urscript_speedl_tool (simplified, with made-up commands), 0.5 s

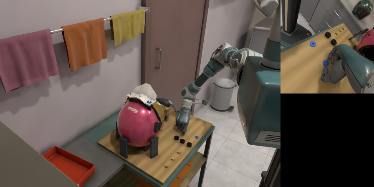R 262 863 1056, -1 100 0, -32 0 -95, 18, tips 17 23 107, 17 70 108, 6 43 72, -10 40 63, -21 39 57. Base. Camera 1639, 0 50 87, 100 0 0

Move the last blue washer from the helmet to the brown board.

speedl(in_tool([-0.015, 0.066, -0.188, -0.01, 0.01, 0.16]), a=5)
rq_move(211)
set_thumb([0.000, -0.001, 0.002])
set_index([0.000, 0.003, 0.002])
set_middle([0.000, 0.000, 0.004])
set_ring([0.000, -0.002, 0.001])
set_little([-0.002, 0.001, 0.000])
set_base([0.000, 0.000, 0.000])
